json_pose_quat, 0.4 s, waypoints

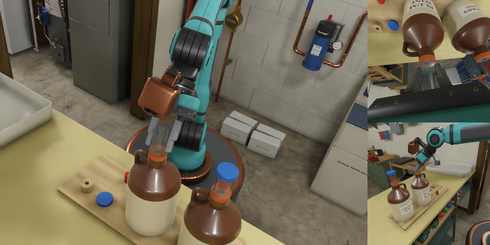R 644 -37 1071, 63 -11 -77, 16 99 -1, 36. Camera 1217 46 1591, -79 -5 -61, -17 98 14
{"arm": {"position": [0.644, -0.037, 1.071], "rotation": [0.340, 0.076, 0.937, -0.031], "gripper": 0.036}}

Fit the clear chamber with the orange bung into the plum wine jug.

{"arm": {"position": [0.644, -0.038, 1.073], "rotation": [0.344, 0.076, 0.935, -0.033], "gripper": 0.065}}
